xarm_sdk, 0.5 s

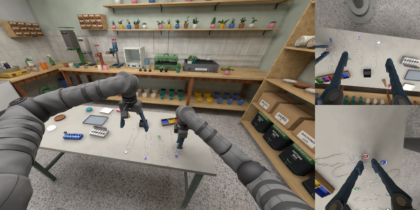R 545 -40 40, 0 0 -100, -100 -8 0, 26. L 481 218 210, 0 0 -100, 0 100 0, 124. Camera 107 17 625, 81 16 -56, 19 -98 0
right.set_servo_cartesian([545.3, -40.2, 39.5, -180.0, -0.2, -85.5])
right.set_gripper_position(178)
left.set_servo_cartesian([480.8, 218.4, 209.8, -180.0, 0.0, -180.0])
left.set_gripper_position(850)

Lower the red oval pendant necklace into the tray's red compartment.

right.set_servo_cartesian([548.2, -59.3, 18.6, -180.0, -0.2, -89.8])
